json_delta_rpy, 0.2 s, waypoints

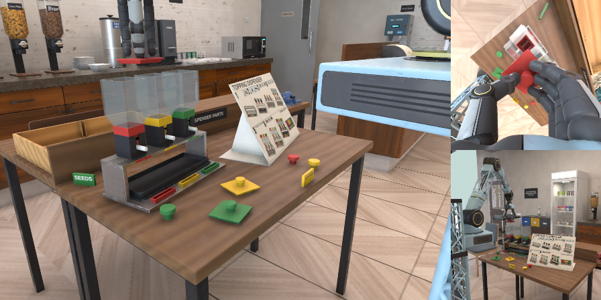R 612 363 390, 3 -1 -100, 92 -39 3, 22, tips 0 -22 176, 30 15 177, 0 24 179, -30 15 177. Base. Camera -181 686 409, 76 -56 -33, -59 -80 -1

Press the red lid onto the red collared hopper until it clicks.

{"arm": {"position": {"x": 2.4, "y": 0.7, "z": -13.6}, "rotation": {"roll": 0.0, "pitch": -0.4, "yaw": 0.1}, "grip": 0.05, "thumb": {"thumb_x": 0.0, "thumb_y": 5.2, "thumb_z": -1.0}, "index": {"index_x": 0.0, "index_y": 0.4, "index_z": 0.0}, "middle": {"middle_x": 0.0, "middle_y": -11.4, "middle_z": -3.5}, "ring": {"ring_x": 0.0, "ring_y": 0.4, "ring_z": 0.0}}}
